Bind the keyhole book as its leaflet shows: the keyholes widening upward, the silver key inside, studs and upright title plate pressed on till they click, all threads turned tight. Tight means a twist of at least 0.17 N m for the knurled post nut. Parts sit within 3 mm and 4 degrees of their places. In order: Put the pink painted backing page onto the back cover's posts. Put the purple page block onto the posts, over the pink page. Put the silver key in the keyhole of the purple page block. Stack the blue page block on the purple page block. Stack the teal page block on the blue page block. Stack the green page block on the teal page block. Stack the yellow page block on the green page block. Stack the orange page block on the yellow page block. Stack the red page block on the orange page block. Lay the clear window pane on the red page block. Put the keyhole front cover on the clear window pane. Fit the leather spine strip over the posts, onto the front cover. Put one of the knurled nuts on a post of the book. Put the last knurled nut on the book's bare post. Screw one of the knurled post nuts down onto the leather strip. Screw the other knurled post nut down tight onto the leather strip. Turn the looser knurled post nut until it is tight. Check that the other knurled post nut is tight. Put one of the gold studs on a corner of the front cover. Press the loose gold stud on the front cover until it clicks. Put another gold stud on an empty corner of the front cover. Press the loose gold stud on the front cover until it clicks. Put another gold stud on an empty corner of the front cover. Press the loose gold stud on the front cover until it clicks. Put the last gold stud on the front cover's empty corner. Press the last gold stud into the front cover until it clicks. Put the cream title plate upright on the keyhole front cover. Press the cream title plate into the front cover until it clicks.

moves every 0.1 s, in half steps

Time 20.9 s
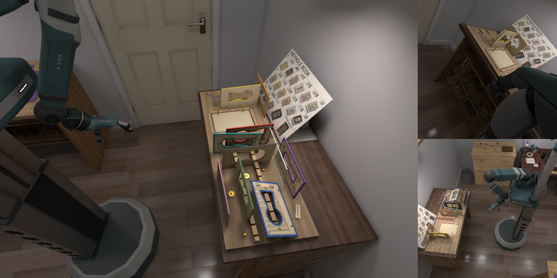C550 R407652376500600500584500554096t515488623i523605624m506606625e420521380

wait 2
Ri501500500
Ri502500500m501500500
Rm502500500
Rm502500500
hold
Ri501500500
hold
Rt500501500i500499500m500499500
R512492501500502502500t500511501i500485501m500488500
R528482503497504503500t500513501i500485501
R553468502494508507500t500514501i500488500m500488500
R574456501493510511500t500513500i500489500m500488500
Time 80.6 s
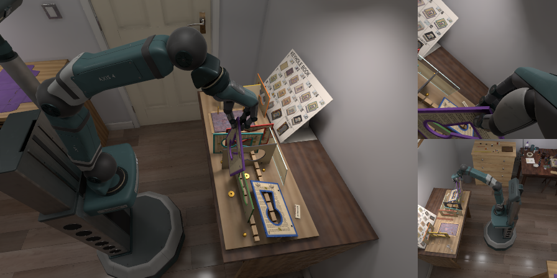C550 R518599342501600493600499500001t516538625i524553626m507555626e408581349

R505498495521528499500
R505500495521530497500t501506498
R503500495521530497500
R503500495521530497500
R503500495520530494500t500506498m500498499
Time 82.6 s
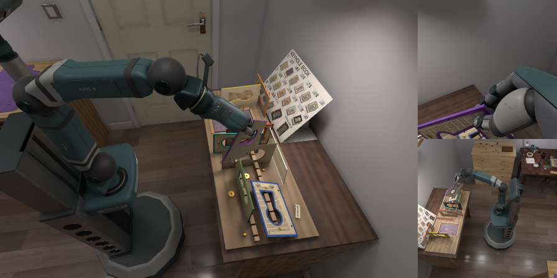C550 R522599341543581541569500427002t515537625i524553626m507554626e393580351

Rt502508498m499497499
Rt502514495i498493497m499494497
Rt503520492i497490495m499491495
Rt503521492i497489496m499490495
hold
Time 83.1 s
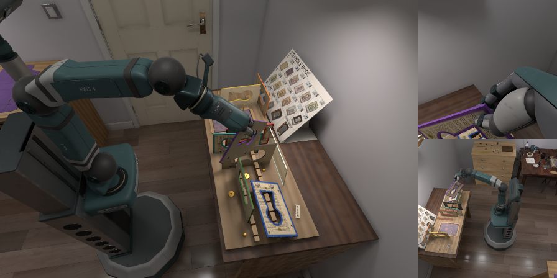C550 R522599341543581541569500428000t515539624i523553626m506554625e393580351

hold
R499492504494494501500i498489495
R500482510489488502500
R499474514483482502500
R498468518479476503500
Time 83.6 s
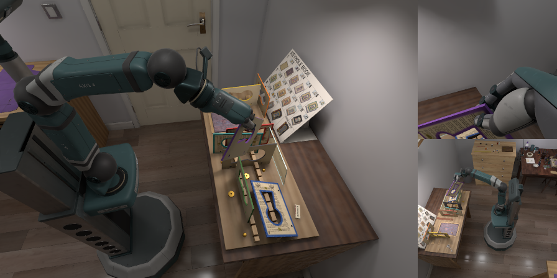C550 R522595343538585537576494435000t515539624i523553626m506553625e394580351

R497464522474474504500
R498462524474472504500
R499464522474472504500
R497464522474472504500
R496464524475472502500
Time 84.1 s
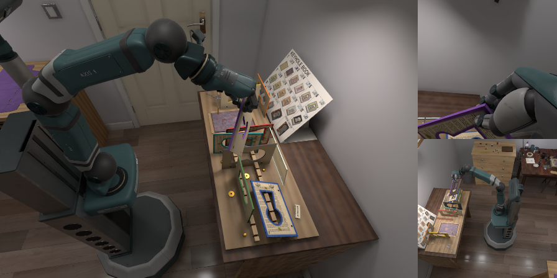C550 R521586348526594523590485460000t515539624i523553626m506553625e399580350

R496464524475472502500
R496464524475472502500
R496466524475472502500
R496464524475472502500
R494464523475472502500
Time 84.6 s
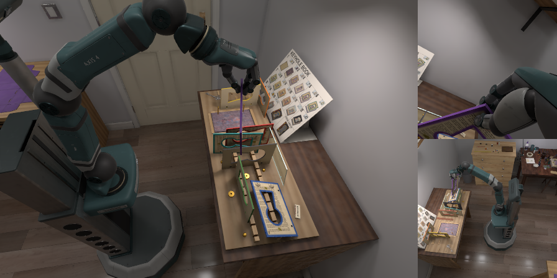C550 R519576353521598506597480489000t515539624i523553626m506554625e406581350

R494466523475472500500
R494468523475472500500
R494466523475470500500
R494466523475470500500
R495466521475472500500
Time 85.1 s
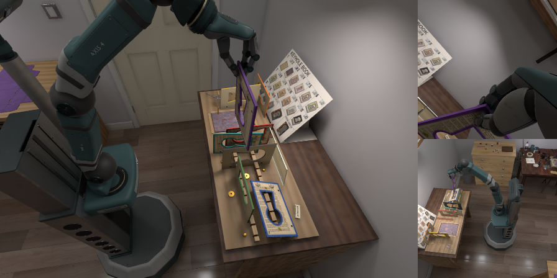C550 R517567358521597489596481520000t515539624i523553626m506554626e414582351

R493468521475472500500
R495472521475470500500
R494478523475470500500
R496494524478470499500
R498508524478472499500
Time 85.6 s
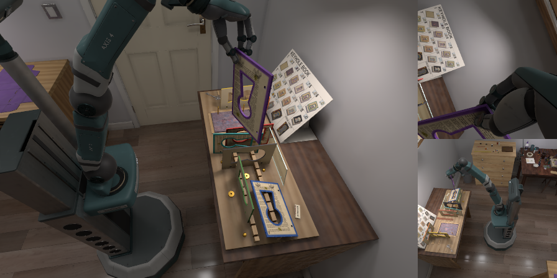C550 R517563363527593474587489548000t515539624i523553626m506554626e423585353

R498522526478470499500
R501534529476470496500
R501542531476470496500t502520492
R499542531478470497500
R501542531478470497500
